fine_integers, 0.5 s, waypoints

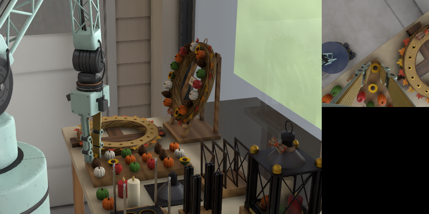R 562 -351 60, -1 0 -100, 71 -70 -1, 34. Base. Camera -1123 -54 858, 89 -29 -35, -31 -95 1
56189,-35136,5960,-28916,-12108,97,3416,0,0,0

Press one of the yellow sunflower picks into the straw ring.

59351,-35104,13960,-29411,-10869,44,35,-24,0,3
